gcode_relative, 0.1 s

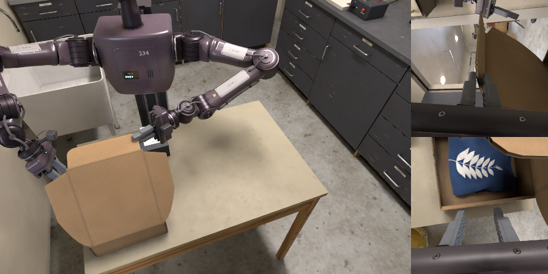R 539 -235 1000, 16 46 -87, 95 18 27, 42. L 485 9 1101, 62 -78 8, 18 4 -98, 9. Base. Camera 1094 166 1759, -67 7 -74, 11 99 0

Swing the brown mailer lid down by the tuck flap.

T1 G91 G1 X1.6 Y-4.6 Z2.0 A1.7 B-0.5 C0.9 S41.8
T2 G91 G1 X-0.4 Y-0.5 Z-2.1 A0.8 B-3.3 C0.0 S8.6
